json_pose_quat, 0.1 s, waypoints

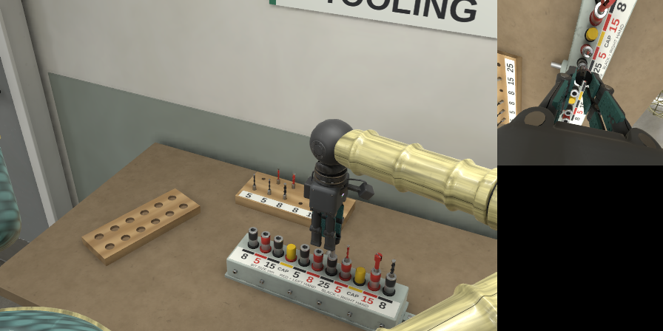R 610 -438 158, -1 0 -100, -86 52 0, 23. Base. Camera -268 -241 942, 83 -3 -56, -5 -100 -2
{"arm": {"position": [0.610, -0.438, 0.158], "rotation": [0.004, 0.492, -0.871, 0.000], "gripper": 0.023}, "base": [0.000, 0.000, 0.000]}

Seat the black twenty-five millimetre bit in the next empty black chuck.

{"arm": {"position": [0.610, -0.439, 0.139], "rotation": [0.002, 0.493, -0.870, -0.002], "gripper": 0.000}}
